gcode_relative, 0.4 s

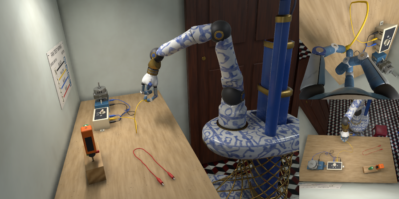R 492 -150 157, 33 -5 -94, 70 -66 28, 11, tips 0 -19 138, -18 -10 95, 1 1 142. Base. Camera 613 1056 664, -11 -91 -39, -98 16 -10

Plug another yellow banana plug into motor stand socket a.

G91 G1 X21.9 Y-48.0 Z-0.8 A-11.8 B2.6 C23.4 S12.5
